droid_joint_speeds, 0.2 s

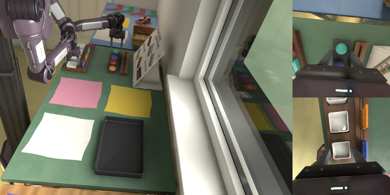R joints 2 -4 -66 94 -23 -84 12, 223 198 45, 6 24 -97, 97 -25 0, 70. L joints 22 8 14 74 20 -98 -140, 539 394 67, 0 -1 -100, 97 -25 0, 61. Torso joints 795. Base. Camera 246 -1150 846, 29 74 -61, 96 -25 16

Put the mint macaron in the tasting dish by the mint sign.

[-0.23, 0.03, 0.21, 0.50, -0.13, -0.40, -0.11, 0.36, -0.02, -0.01, 0.01, -0.01, -0.01, 0.04, 0.00, 0.44, 0.000, 0.000, 0.000, 0.00]
